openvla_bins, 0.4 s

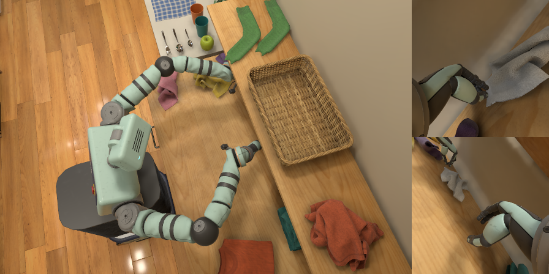R 204 60 1264, 15 30 94, 77 -63 8, 40, tips 13 13 104, 17 66 105, 4 66 105. L 256 -246 1474, 38 34 86, -93 17 34, 0, tips 10 -32 103, 20 -44 106, 2 -45 106. Base. Camera 2130, -4 -38 -93

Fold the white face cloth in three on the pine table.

128 128 128 128 128 128 127 128 128 128 128 128 128 128 128 128 129 132 128 126 113 126 147 129 140 128 126 114 126 129 116 126 128 128 128
